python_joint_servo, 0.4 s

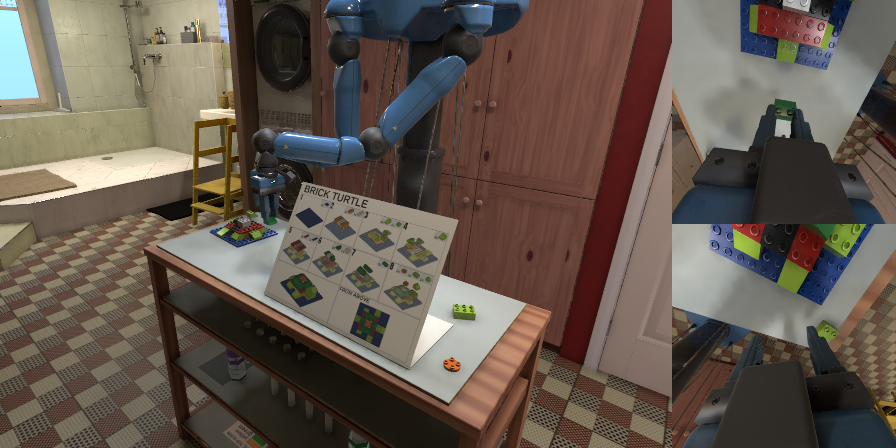R joints 29 -8 116 0 -108 -60, 340 -360 78, -1 1 -100, 51 -86 -1, 63. L joints -45 36 63 0 -98 -50, 480 -180 117, 1 0 -100, -100 8 -1, 24. Torso joints 760. Base. Camera 1268 762 554, -71 -60 -36, -65 76 0
right.servo_j([0.508, -0.143, 2.025, 0.001, -1.891, -1.042])
right.gripper.move(0.063)
left.servo_j([-0.781, 0.623, 1.093, -0.003, -1.711, -0.868])
left.gripper.move(0.024)
torso.move(0.760)
base.move(0.000, 0.000, 0.000)

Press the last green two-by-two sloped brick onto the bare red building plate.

right.servo_j([0.527, -0.134, 2.009, 0.007, -1.887, -1.060])
left.servo_j([-0.790, 0.641, 1.057, -0.008, -1.698, -0.861])
left.gripper.move(0.014)
base.move(0.000, -0.021, 0.000)
